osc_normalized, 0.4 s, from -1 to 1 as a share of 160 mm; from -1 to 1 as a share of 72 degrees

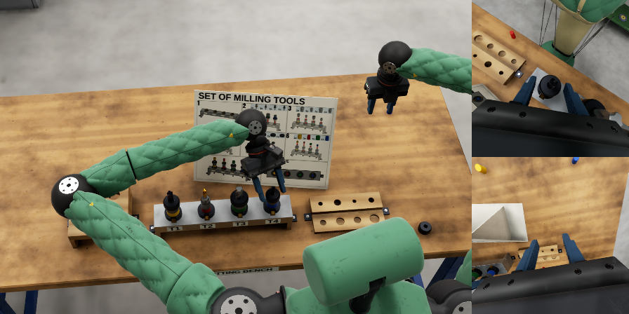R 721 -203 1052, 0 0 -100, 8 -100 0, 47. L 513 124 953, -58 -26 -77, -40 91 -1, 55. Base. Camera -387 272 2426, 57 -3 -82, -5 -100 0

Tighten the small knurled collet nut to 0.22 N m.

[0.000, 0.000, 0.000, 0.000, 0.000, 0.000, 0.14, -0.008, -0.005, -0.012, 0.083, -0.184, 0.000, 0.00, 0.000, 0.000, 0.000]
